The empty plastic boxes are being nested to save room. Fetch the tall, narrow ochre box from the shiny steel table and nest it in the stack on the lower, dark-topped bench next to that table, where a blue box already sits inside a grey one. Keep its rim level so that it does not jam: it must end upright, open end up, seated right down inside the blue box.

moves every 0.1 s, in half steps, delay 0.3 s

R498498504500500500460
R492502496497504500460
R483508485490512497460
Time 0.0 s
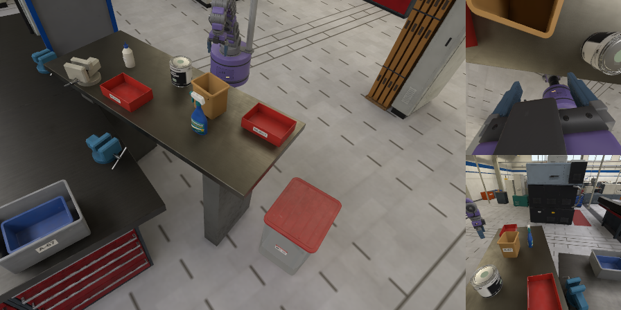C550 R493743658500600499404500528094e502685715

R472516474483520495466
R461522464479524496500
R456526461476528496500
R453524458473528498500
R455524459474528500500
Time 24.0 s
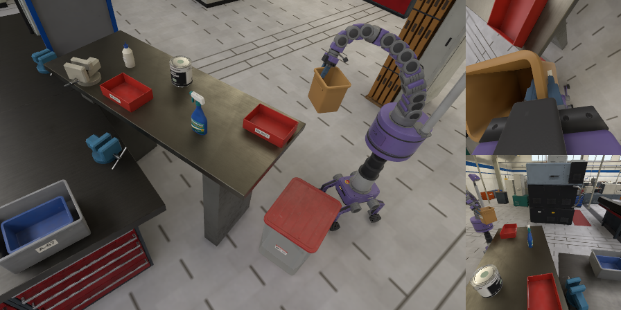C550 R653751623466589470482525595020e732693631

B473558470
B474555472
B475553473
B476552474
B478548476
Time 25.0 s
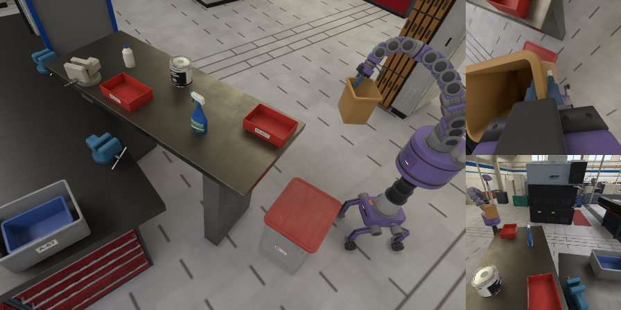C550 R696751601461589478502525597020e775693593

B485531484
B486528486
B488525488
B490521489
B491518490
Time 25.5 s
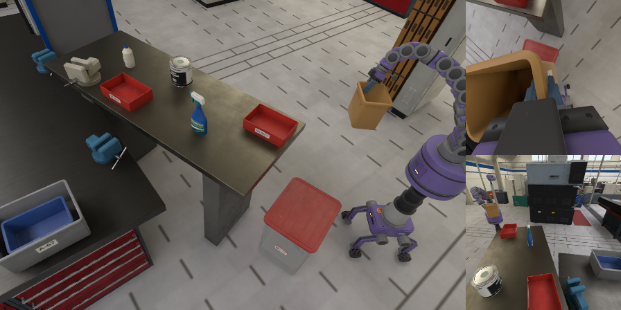C550 R709751592459589481509525596020e787693578

B493514492
B495511495
B496507497
B498504498
B500502499
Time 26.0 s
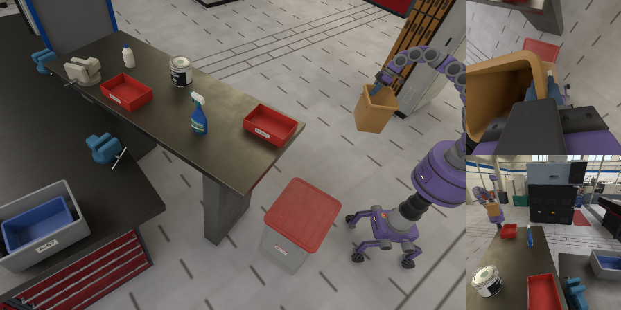C550 R717751586459589482513525596020e794693570

B502504499
B504508499
B506512499
B508516498
B510520497
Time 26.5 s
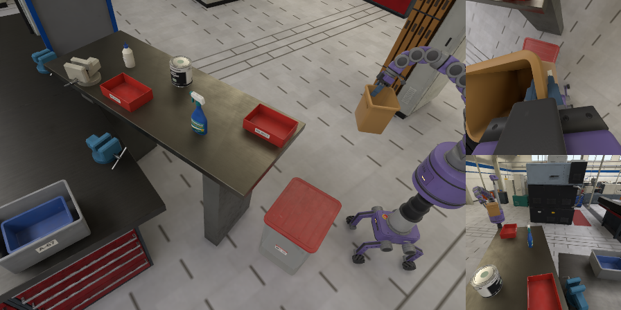C550 R717751586458589482514525596020e795693568

B512524497
B514528497
B516532496
B518535495
B519538495
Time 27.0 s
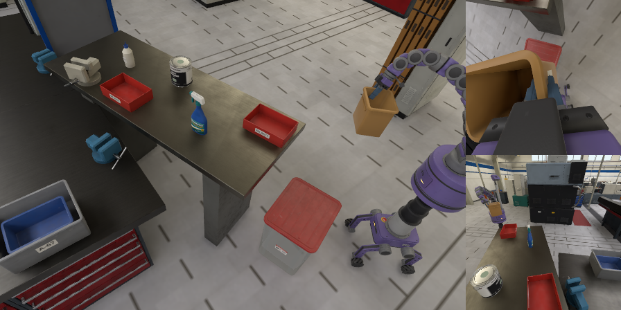C550 R713751578458589483514525596020e790692559

B521542495
B522545495
B524548494
B526551493
B527554493
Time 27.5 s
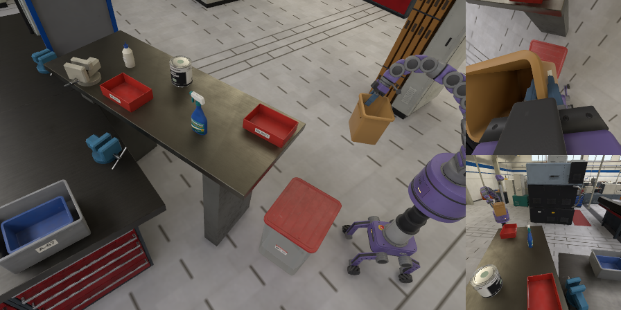C550 R702751563458589483516525595020e778692542

B528556493
B529558493
B531561493
B532563492
B532564492
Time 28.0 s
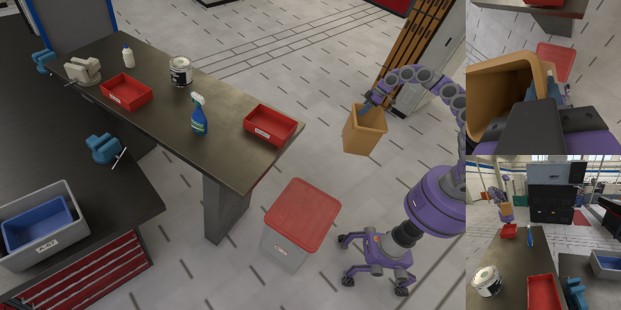C550 R686751540458589485518525595020e762692518

B533565492
B533565492
B533566491
B534568491
B535569491
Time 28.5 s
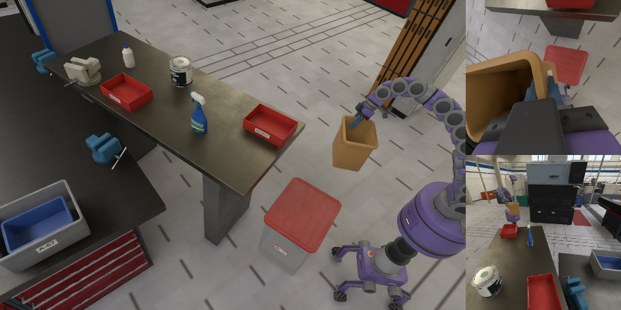C550 R665751514457589486521525594020e741692490

B534568492
B534568492
B534567492
B534567491
B533566491
